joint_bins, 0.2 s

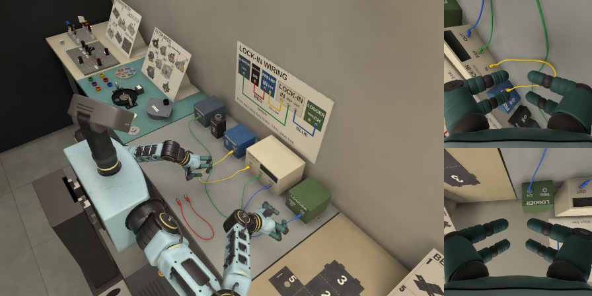R joints 41 94 -61 141 18 -56 -6, 475 -331 195, 81 -12 -57, 14 99 0, 24, tips 19 -20 109, 19 20 109, -19 19 109, -19 -20 109. L joints 11 30 -41 132 11 -83 16, 438 77 105, 60 -22 -77, -59 53 -61, 24, tips 19 20 109, 19 -20 109, -19 -20 109, -19 20 109. Torso joints 771. Base. Camera -59 -693 1194, 42 55 -72, 80 -60 0

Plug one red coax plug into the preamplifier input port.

128 128 128 128 128 128 128 55 128 128 128 128 128 128 128 128 128 128 128 128 130 97 125 123 135 70 162 55 128 128 128 128 128 128 128 128 128 128 128 128 128 128 128 128
